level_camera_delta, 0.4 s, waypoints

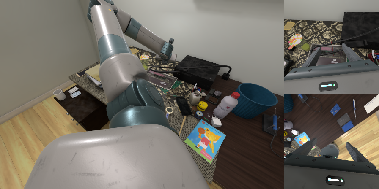R 569 327 2, 0 100 0, 14 0 -99, 128. L 191 454 759, 25 70 67, 94 0 -35, 92. Camera 638, 0 73 69, 100 0 0

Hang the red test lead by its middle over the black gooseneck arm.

R500500500500500500500 L492462478500500500509
